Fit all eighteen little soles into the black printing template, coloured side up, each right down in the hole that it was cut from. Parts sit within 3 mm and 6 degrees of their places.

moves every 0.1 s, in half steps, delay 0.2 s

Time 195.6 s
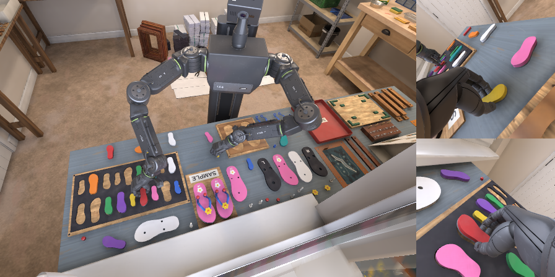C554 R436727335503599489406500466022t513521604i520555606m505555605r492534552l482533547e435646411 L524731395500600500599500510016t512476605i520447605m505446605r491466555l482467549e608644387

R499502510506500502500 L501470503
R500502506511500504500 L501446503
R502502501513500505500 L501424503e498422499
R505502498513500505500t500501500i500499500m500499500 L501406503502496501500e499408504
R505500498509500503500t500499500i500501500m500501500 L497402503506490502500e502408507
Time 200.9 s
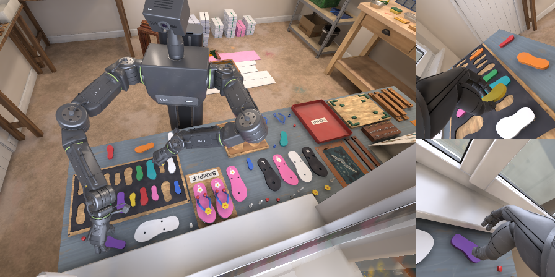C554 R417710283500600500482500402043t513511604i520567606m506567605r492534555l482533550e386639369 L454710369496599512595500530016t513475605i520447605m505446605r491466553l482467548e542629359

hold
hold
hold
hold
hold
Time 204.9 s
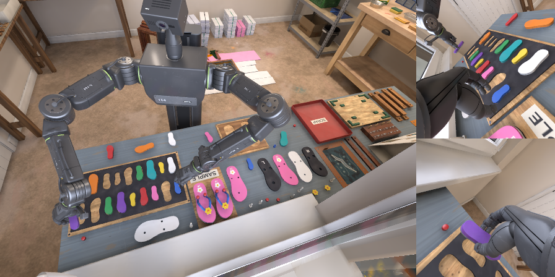C554 R375710304498600507408501462026t513519604i520557605m505558605r492534552l482534547e373635377 L487709347500600500598501522029t513481604i520440605m505440605r491466555l482467550e567622372

L504500506
hold
hold
hold
B498502500
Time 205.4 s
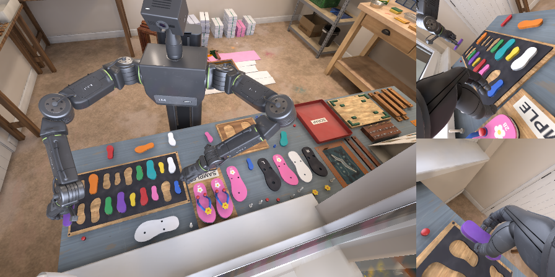C554 R371710306498600508404500471026t513519604i520557605m505558605r492534552l482534547e373635377 L490710348500600500598500521029t513481604i520440605m505440605r491466555l482467550e570623373

B491507500
B480514500
B469521500
B460528500
B454533499
B449536499
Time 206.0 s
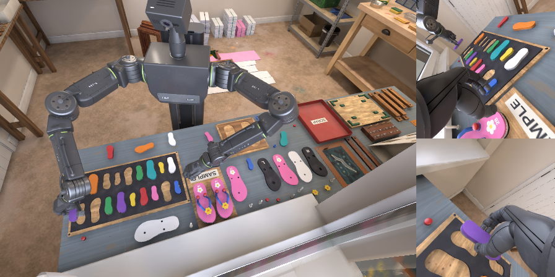C554 R378710314498600508404501471026t513519604i520557605m505558605r492534552l482534547e382635388 L497710357500600500598500521029t513481604i520440605m505440605r491466555l482467550e579623385

B446538500
B446539500
B448537500
B452534500
B458530500
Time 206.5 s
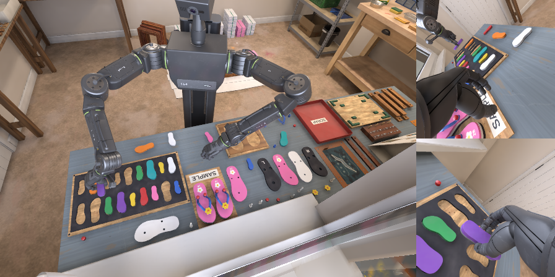C554 R398710341498600508404500471026t513519604i520557605m505558605r492534552l482534547e403635415 L517710383500600500598500520029t513481604i520440605m505440605r491466555l482467550e599623411

B466524499
B476517500
B486510500
hold
hold
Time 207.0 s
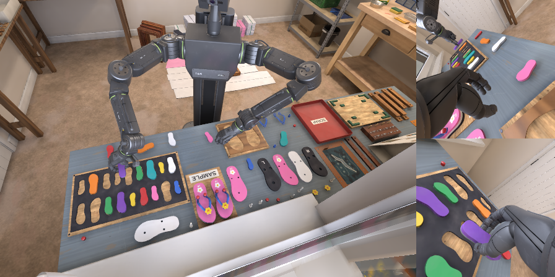C554 R412709359498600508404500471026t513519604i520557605m505558605r492534552l482534547e414635429 L531710401500600500598500520029t513481604i520440605m505440605r491466555l482467550e610624425

hold
hold
hold
hold
hold
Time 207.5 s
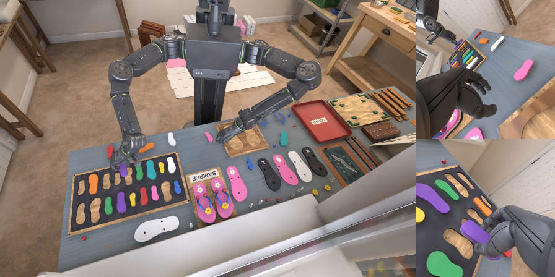C554 R412710359498600508404500471026t513519604i520557605m505558605r492534552l482534547e415635430 L531710401500600500598500520029t513481604i520440605m505440605r491466555l482467550e611623426

hold
R501524498500498500500 L507500498
R502550494500496500500t501504500m500498500r500501499 L517498493e519520511
R503580492500494500500 L535498485e538534524
R503594492500494500500 L551498476e549546535
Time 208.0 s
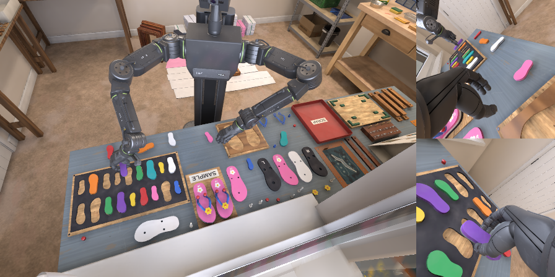C554 R412711359498600508404500470026t513519604i520557605m505558605r492534552l482534547e416637429 L532710401500600500598500520029t513481604i520440605m505440605r491466555l482467550e612624427

R501578496 L563500472e550550539
R501550498500498500500 L566500469
R501522498 L566500469
R501510498 L566500469
R502504494496500499500 L566500469
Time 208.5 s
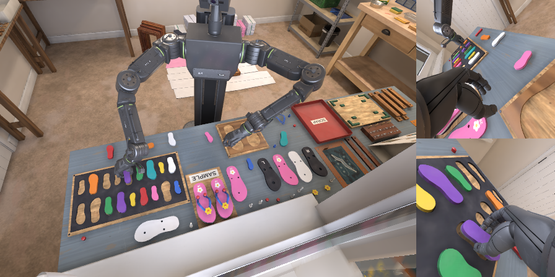C554 R413727357498600509405501468026t513519605i520557605m505558605r492535552l482534547e421646427 L543710395500600500598500520029t513481604i520440605m505440605r491466555l482467550e622632435

R502504494494500498500 L565500466
R503504497490500499500 L565504468
R501504503488500498500t500503499i500498500 L565508468
R500504506488500498500t500501500i500499500m500499500 L566516469
R497502508491500497500t500499500i500501500m500501500 L563524467e504516506
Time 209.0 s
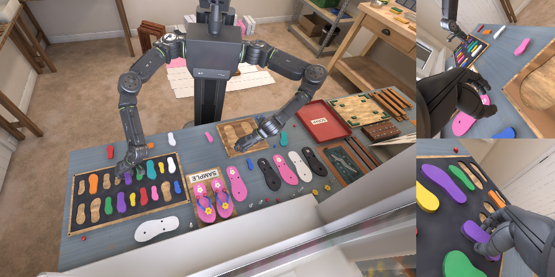C554 R413728356499600506405500468026t513519605i520557605m505558605r492535552l482534547e421647427 L556710388500600500598500520029t513481604i520440605m505440605r491466555l482467550e627637440

Rt500499500i500502500m500502500 L552532474e497518497
R499500504t500498500i500503500m500503500 L538536482e493518491
R499482504t500497500i500503500m500503500 L520528490
R496460505t500497500i500503500 L510516497
R488420517t500497500i500504500m500503500r500500501l500500501
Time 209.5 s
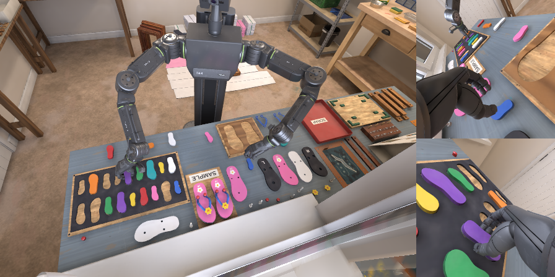C554 R413728357500600500405500467029t513517605i520558605m505560605r492535552l482534547e418646429 L567716382500600500598500520029t513481604i520440605m505440605r491466555l482467550e627640441

R473396533t500499500m500502500r500500502e447434536 Le499502497
R447404560l500500501e425436560
R425432584500502500500r500500502l500500501e417450578
R409464601t500501500e413468594
R402486607500504500500r500499502l501499501
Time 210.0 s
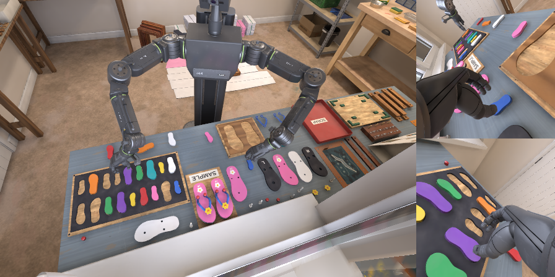C554 R408713362500600500405500467036t513515605i520563606m505563606r492535553l482534548e406635438 L568717382500600500598500520029t513481604i520440605m505440605r491466555l482467550e627640440

R401504609
R405520606
R421536589
R442544566502502501500
R467536539e486522527
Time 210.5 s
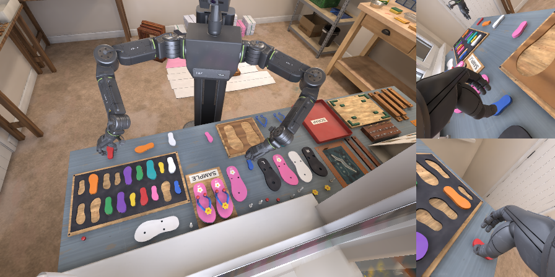C554 R390711381500600499405500469035t513516605i520563606m505563606r492534555l482533550e393633455 L568717382500600500598500520029t513481604i520440605m505440605r491466555l482467550e627640440

R484520520500502500500
hold
hold
L501498503
R502498501
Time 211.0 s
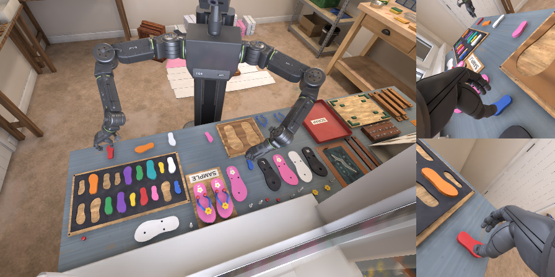C554 R382717390500600500405500470035t513516605i520563606m505563606r492534556l482533550e389637463 L568717382500600500598500520029t513481604i520440605m505440605r491466555l482467550e627641440

hold
hold
R503498499
hold
hold
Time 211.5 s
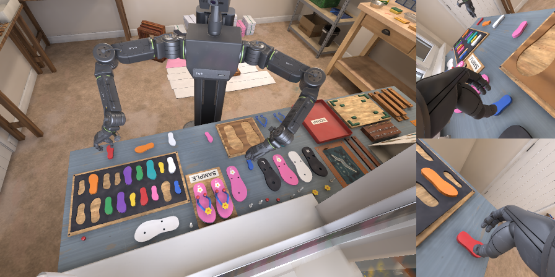C554 R382717390500600500405500470035t513516605i520563606m505563606r492534556l482533550e389637463 L568717382500600500598500520029t513481604i520440605m505440605r491466555l482467550e627641440

hold
hold
R499512504 L500512500
R499528504 L500528500
R499546504 L500546500499498502500
R499554504 L499554502
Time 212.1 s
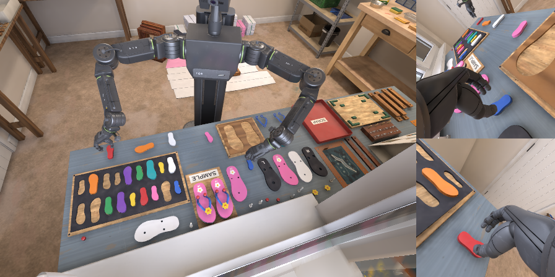C554 R382719390500600500405500470035t513516605i520563606m505563606r492534556l482533550e390638462 L568719382500600500598500520029t513481604i520440605m505440605r491466555l482467550e626641440

R501552504e509530486 L501554503
R499544504t500504500i500497500m500497500e508528484 L501546503t500497500i500503500m500503500
R501534504t500506500i500494500m500494500 L501534503t500495500i500505500m500505500
R499524502t500506500 L499526502i500505500m500505500
R502512501t500505500i500494500m500494500 Lt500496500i500506500m500505500
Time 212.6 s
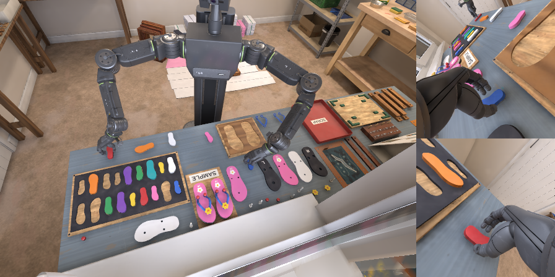C554 R382729390500600500405500470029t513519605i520560606m505561606r492534556l482533550e391642459 L568729382499600500598501521024t513479604i520442605m505443605r491466555l482467550e624647438

Rt500500499i500499500m500494500 Lt500496500i500506500m500505500
Rt500503499i500498499m500498499 Lt500499500i499501500m500501500
Rt500505499i500498499r500500498l500500499 Lt500496499i499501499m500501499r500500499l500500499
Rl500500498 Lr500500498l500500498
R499496502r500500498 L501498503t500494499i500504499m500503499
R499486502r500500498 L501486503r500500498
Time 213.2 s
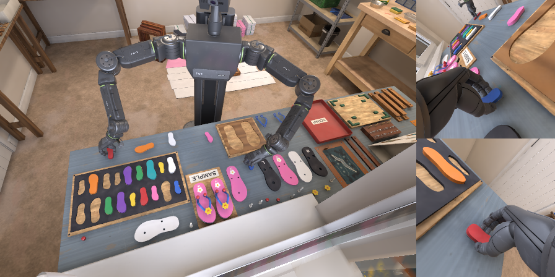C554 R382731390500600500405500470023t513521604i520557605m505557605r492534555l482533549e392643458 L568731382500600500598501521018t513477605i520446605m506446605r491466555l482467549e624648438

R499470502 L501470503e505480504
R501444503 L501446503e510468508
R504422501500498500500 L499424502e513458511
R512406502500490500500 L489406502e513454511
R525402502500476500500 L475400506498500499500e510452508
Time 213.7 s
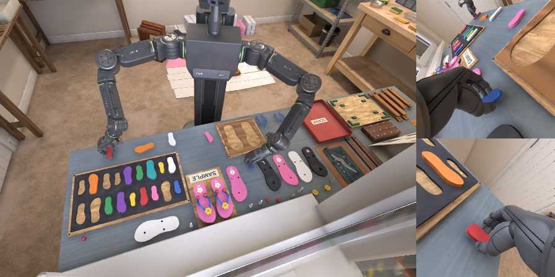C554 R382725390500600500405500470023t512522605i520557605m505557605r492534552l482533548e390640461 L568726382500600500598501521017t512476605i520447605m506447605r491466553l482467548e626644439

R546422502498452499500 L450422510498498499500t501495499i499502500r500499499l501499499e498460493
R563452501498430499500 L428452512496496499500e483470481
R578478502498414499500 L414478514496496499500e472478466
R582492502498408499500 L408492514496496499500e465478460
R585496501496406501500 L406496513494496500500e459478455
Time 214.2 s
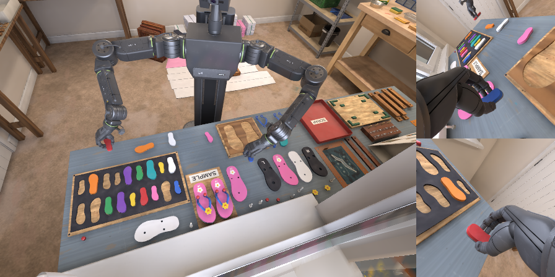C554 R388710390500600499414500450022t512522605i520557605m505557605r492534552l482533548e387636470 L561710383500600498597500522017t513476605i520447606m506447605r492466552l482466547e626637440

R587498501496406501500 L407498516e453474453
R586500503496406501500 L407498516494496500500e447484451
R586500503496406499500 L407498516e445486453
R586500503496406499500 L407500518494496500500e442486454
R587498501496406501500 L407500516494496500500
